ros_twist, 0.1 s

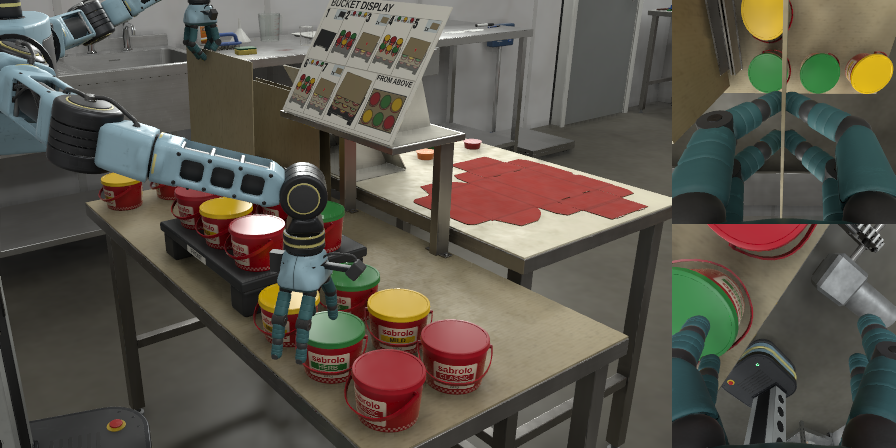R 459 -585 136, 0 0 -100, -62 -79 0, 112, tips 19 -66 131, 19 66 131, -19 66 131, -19 -66 131. L 478 490 395, 0 0 -100, -96 -30 0, 0, tips 19 6 129, 19 -6 130, -19 -6 130, -19 5 130. Base. Camera 217 -1483 675, 29 88 -37, 95 -31 -1

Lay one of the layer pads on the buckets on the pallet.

right_twist: {linear: {x: 0.000, y: 0.000, z: 0.000}, angular: {x: 0.00, y: 0.00, z: 0.00}}
right_gripper: {position: 0.112}
right_thumb: {thumb_x: 0.000, thumb_y: 0.000, thumb_z: 0.000}
right_index: {index_x: 0.000, index_y: 0.000, index_z: 0.000}
right_middle: {middle_x: 0.000, middle_y: 0.000, middle_z: 0.000}
right_ring: {ring_x: 0.000, ring_y: 0.000, ring_z: 0.000}
left_twist: {linear: {x: 0.000, y: 0.000, z: 0.000}, angular: {x: 0.00, y: 0.00, z: 0.00}}
left_gripper: {position: 0.000}
left_thumb: {thumb_x: 0.000, thumb_y: 0.000, thumb_z: 0.000}
left_index: {index_x: 0.000, index_y: 0.000, index_z: 0.000}
left_middle: {middle_x: 0.000, middle_y: 0.000, middle_z: 0.000}
left_ring: {ring_x: 0.000, ring_y: 0.000, ring_z: 0.000}
cmd_vel: {linear: {x: -0.279, y: -0.085}, angular: {z: -0.01}}
